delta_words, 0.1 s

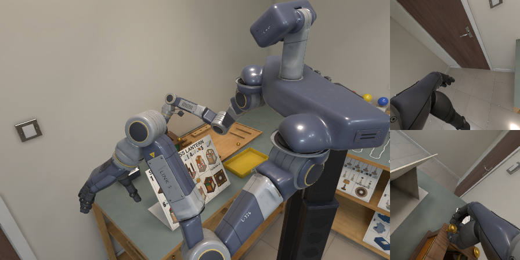R -217 730 1168, 0 100 0, -75 0 -66, 18, tips 15 29 124, 23 62 125, 7 63 125, -10 42 56, -22 42 51. L -225 458 467, 0 100 0, 100 0 6, 96, tips 15 12 123, 21 -106 124, 4 -106 125, -13 -107 122, -28 -104 102. Base. Camera 963, -2 49 87, 100 4 0

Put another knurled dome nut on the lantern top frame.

R down 5 close 15t501511497i499494498m500496498r500500500l500500500 L right 0 B500500500
